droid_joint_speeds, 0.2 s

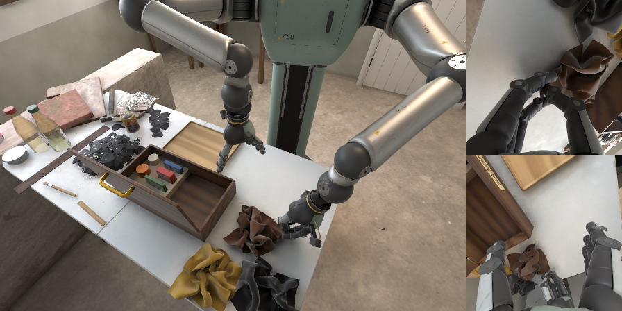R joints 104 35 -109 115 -75 6 31, 470 -153 145, 0 1 -100, -74 67 0, 126, tips 0 -76 145, 23 74 146, 0 74 147, -23 74 147. L joints 86 18 -109 71 -51 11 -114, 629 20 35, 6 -35 -94, 16 -92 35, 0, tips 0 3 144, 23 11 141, 0 -11 150, -23 10 141. Torso joints 685. Base. Camera 978 -32 729, -65 -18 -74, -22 97 -4

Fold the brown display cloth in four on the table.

[0.00, 0.00, 0.00, 0.00, 0.00, 0.00, 0.00, 0.00, 0.000, 0.000, 0.000, 0.000, 0.000, 0.000, 0.000, 0.000, 0.000, 0.000, 0.000, 0.000, 0.08, 0.08, 0.05, 0.15, -0.08, -0.02, 0.09, 1.00, 0.000, 0.000, 0.000, 0.000, 0.000, 0.000, 0.000, 0.000, 0.000, 0.000, 0.000, 0.000, 0.000, 0.000, 0.000, 0.00]
